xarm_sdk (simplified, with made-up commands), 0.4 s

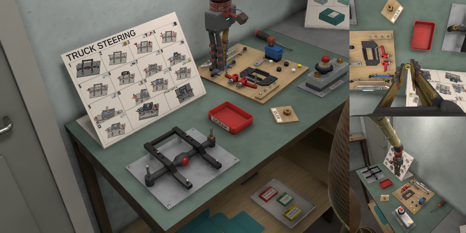R 606 110 1033, 0 -1 -100, -22 98 -1, 15. Base. Camera -200 773 1621, 68 -40 -61, -55 -83 -7
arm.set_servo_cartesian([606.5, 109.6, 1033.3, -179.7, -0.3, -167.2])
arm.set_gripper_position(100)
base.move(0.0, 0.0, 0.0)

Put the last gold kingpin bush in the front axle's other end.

arm.set_servo_cartesian([562.9, 202.6, 1033.2, -180.1, -0.5, -166.8])
arm.set_gripper_position(81)
base.move(0.2, 0.0, 0.0)
